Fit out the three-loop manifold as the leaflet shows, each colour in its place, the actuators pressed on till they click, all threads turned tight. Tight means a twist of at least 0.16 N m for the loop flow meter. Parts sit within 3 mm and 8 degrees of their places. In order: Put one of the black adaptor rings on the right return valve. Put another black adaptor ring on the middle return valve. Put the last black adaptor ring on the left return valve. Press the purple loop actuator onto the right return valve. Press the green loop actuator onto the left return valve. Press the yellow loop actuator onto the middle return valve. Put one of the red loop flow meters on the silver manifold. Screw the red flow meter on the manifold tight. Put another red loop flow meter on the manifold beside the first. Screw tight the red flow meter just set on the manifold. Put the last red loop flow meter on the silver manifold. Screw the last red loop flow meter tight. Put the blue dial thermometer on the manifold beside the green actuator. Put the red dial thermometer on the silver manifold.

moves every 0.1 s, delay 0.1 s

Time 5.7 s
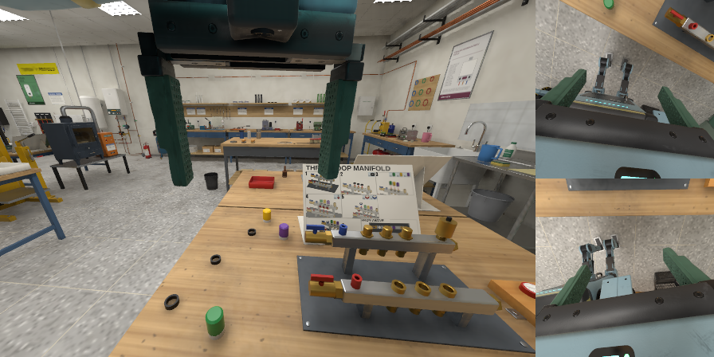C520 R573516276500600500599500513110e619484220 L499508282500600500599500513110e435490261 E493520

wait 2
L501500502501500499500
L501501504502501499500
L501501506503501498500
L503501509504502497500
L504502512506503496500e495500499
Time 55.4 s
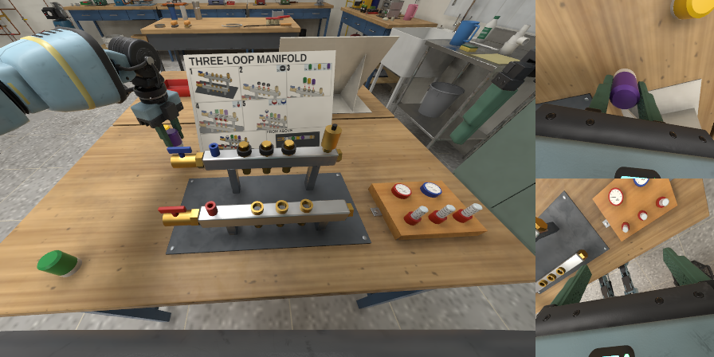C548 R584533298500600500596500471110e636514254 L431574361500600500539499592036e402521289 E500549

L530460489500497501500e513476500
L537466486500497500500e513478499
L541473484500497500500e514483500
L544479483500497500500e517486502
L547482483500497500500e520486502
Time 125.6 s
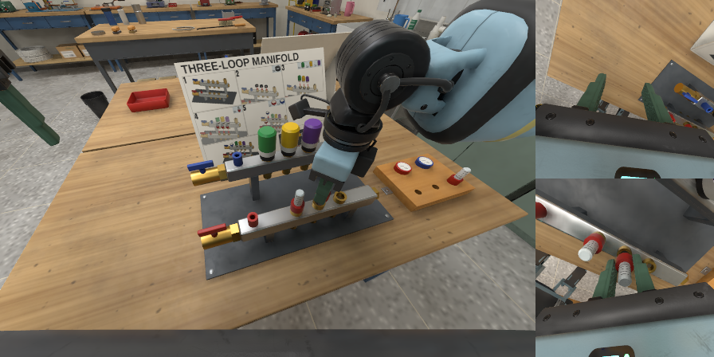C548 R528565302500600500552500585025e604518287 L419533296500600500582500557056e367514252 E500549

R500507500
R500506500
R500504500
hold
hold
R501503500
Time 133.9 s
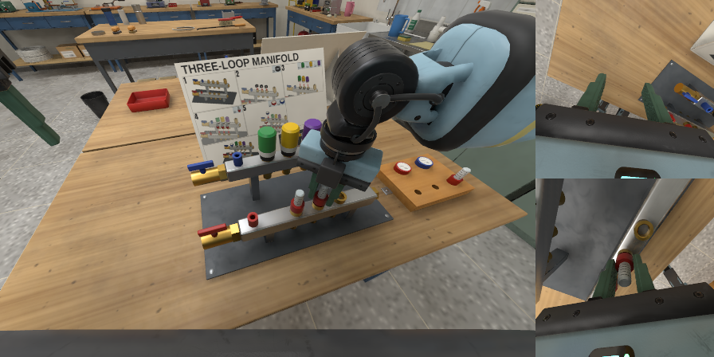C548 R528568302500600500582500443025e604516287 L419533296500600500582500557056e367514252 E500549

R501500500499552499500
R500501500499552500500
R500501500499552500500e499490497
R500501500498552500500
R500501500498552500500
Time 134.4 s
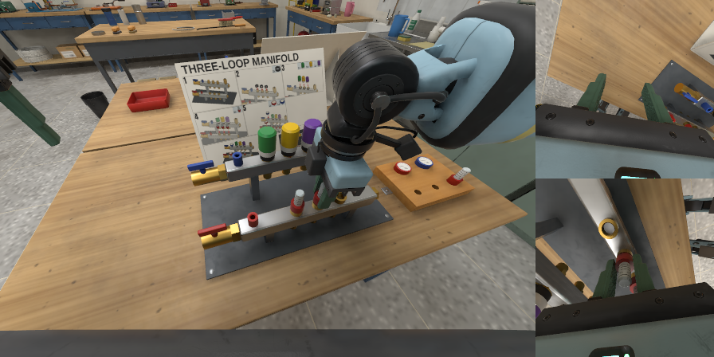C548 R528568302500600501498501400025e604511285 L419533296500600500582500557056e367514252 E500549

R500501500499551500500
R500500500499551500500e498490497
R500500500498552500500
R500501500498551500500e498488496
R500501500499552500500
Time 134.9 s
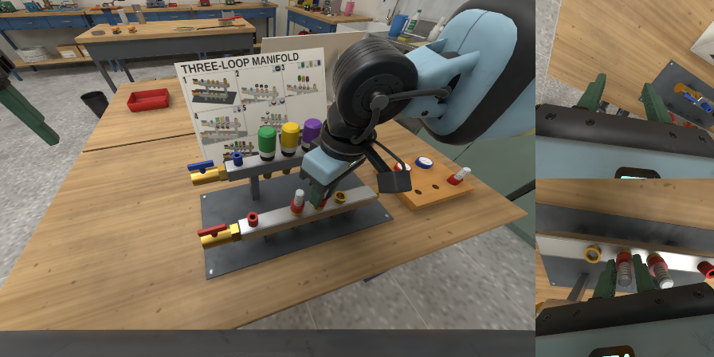C548 R528568302500600501416500446025e603506284 L419533296500600500582500557056e367514252 E500549

R500501500499552500500
R500501500499551500500
R501501500499551500500e497488495
R501501500499551500500
R501501500499551500500
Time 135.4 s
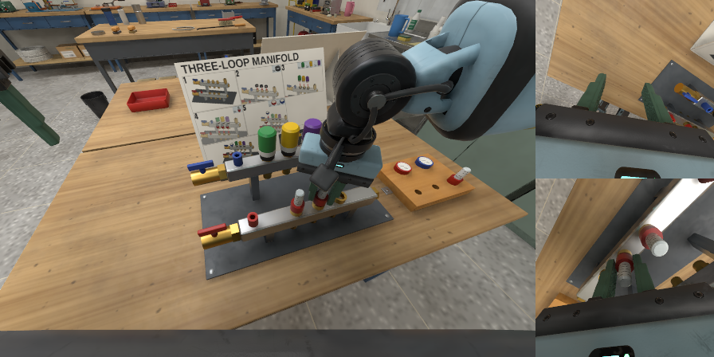C548 R528568302500600500409500540025e601500281 L419533296500600500582500557056e367514252 E500549

R501501500499552500500e495487495
R501501500499552500500
R501501500499539499500
R501501500499519499500
hold
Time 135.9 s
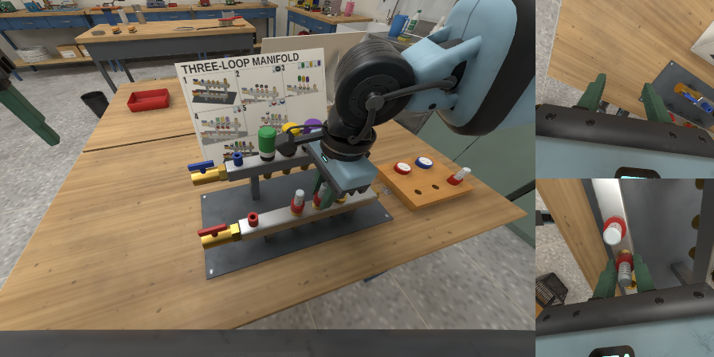C548 R528568302500600501476499597025e599493279 L419533296500600500582500557056e367514252 E500549

hold
R501500500499500500510
hold
R500500500
hold
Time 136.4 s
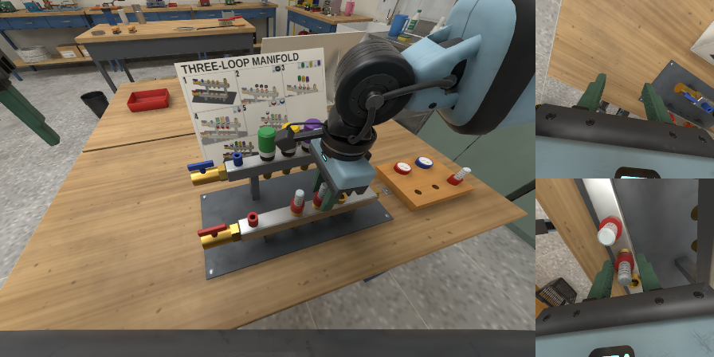C548 R529568302500600500481500598035e599493279 L419533296500600500582500557056e367514252 E500549

R499500500500496500500
R500500500500478500500e505514506
R500500500501458500500
R501500501501450500500
R500500500501449500500
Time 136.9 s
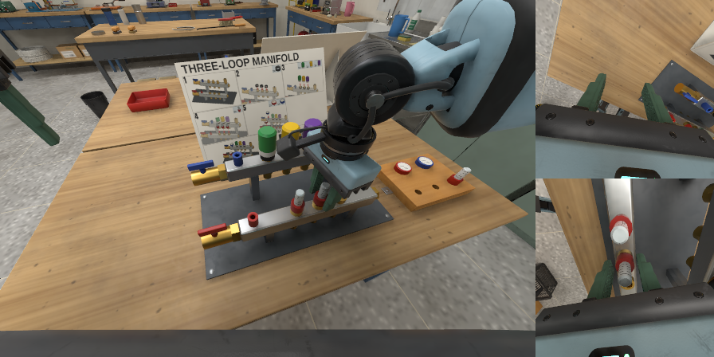C548 R528568301500600500449500586035e601498281 L419533296500600500582500557056e367514252 E500549

R499500500500449500500
R500500500500449500500
R500500500500449501500e503510503
R500500500501449501500
R500500500501448500500
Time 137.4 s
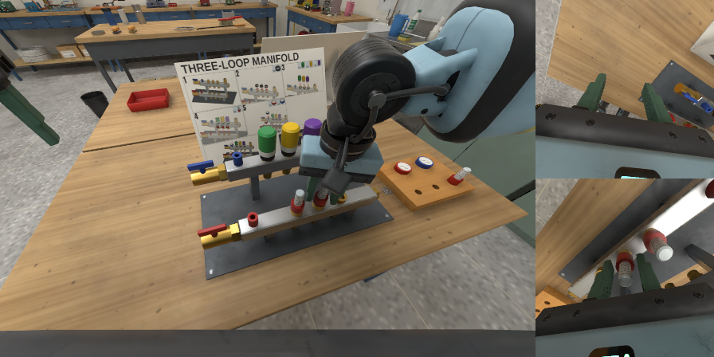C548 R528568301500600499400500507035e603505283 L419533296500600500582500557056e367514252 E500549

R500501500501448500500
R500500500501448500500e500508503
R500500500500450500500
R500500500500449500500
R500501500500448501500e501508502
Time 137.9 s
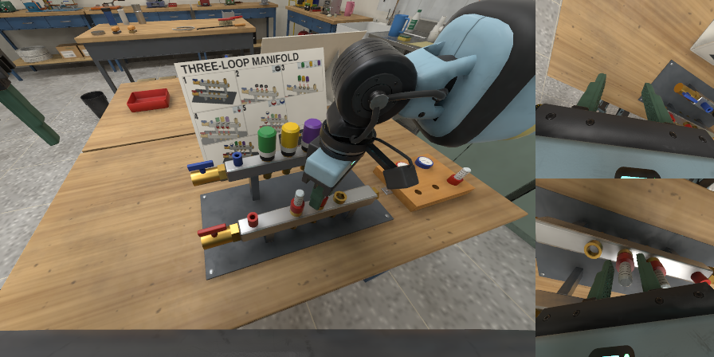C548 R528568302500600500439500421035e603511285 L419533296500600500582500557056e367514252 E500549

R500500500501449501500
R500500500501449500500
R500500500501448500500
R500500500500449500500e500507502
R500500500500449500500e501500500
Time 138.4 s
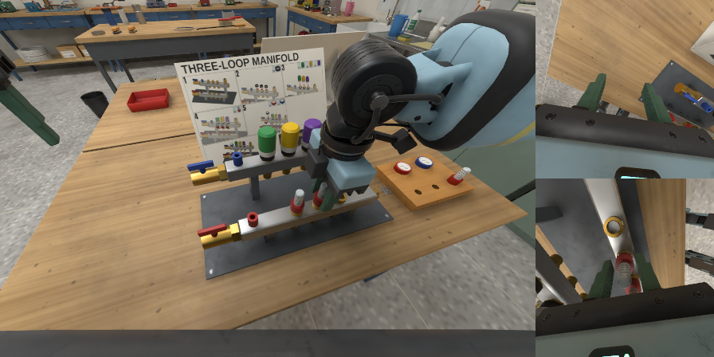C548 R528568302500600500533500405035e604516287 L419533296500600500582500557056e367514252 E500549

R500500500501449500500
R500500500501449500500e500504501
R500501500500449500500
R500500500500449500500
R500500500500452500500e500507502
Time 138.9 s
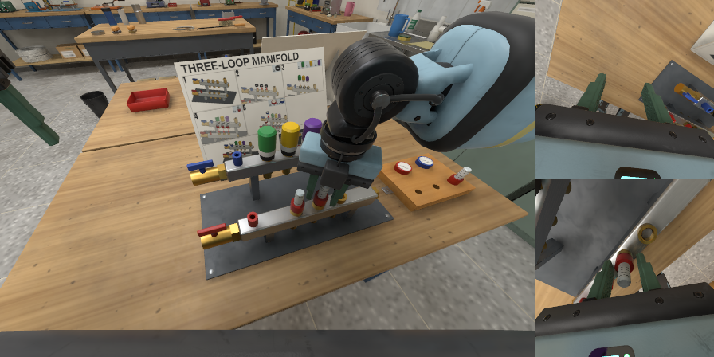C548 R528568301500600500597500474035e604518287 L419532296500600500582500557056e367514252 E500549

R500500500500470500500
hold
hold
hold
R500500500500500500483
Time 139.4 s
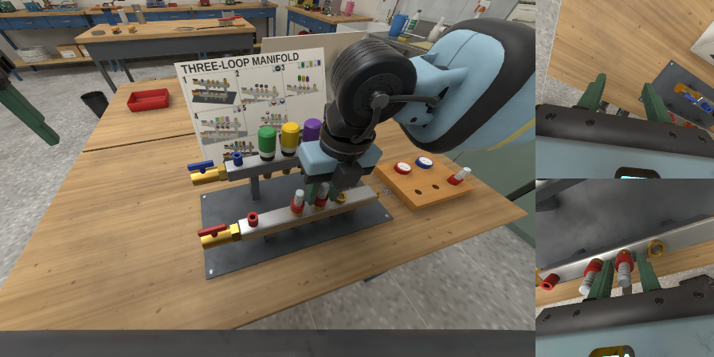C548 R528568302500600500598500520035e604520288 L419533296500600500582500557056e367514252 E500549

hold
hold
hold
R501500500500512500500
R501500500500533500500
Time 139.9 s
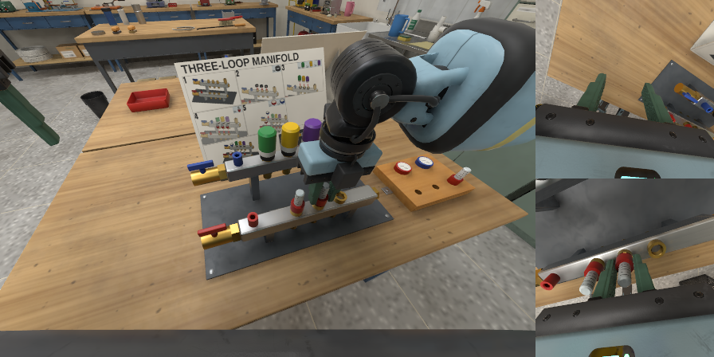C548 R528568302500600500598500518025e604520288 L419533296500600500582500557056e367514252 E500549

R501500500500547500500e501490497
R500500500500551500500
R500500500499552500500
R501500500499552500500
R501500500499551500500e499490497
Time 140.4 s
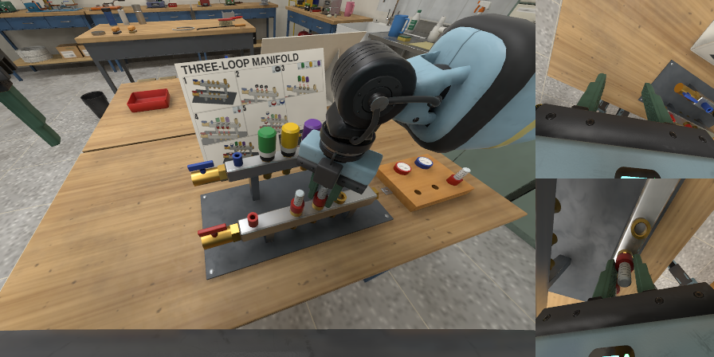C548 R528569302500600500576500435025e604517287 L419533296500600500582500557056e367514252 E500549

R501500500499551500500
R500500500499551500500
R500500500499552499500e498490498
R500500500498552500500
R500500500498551500500
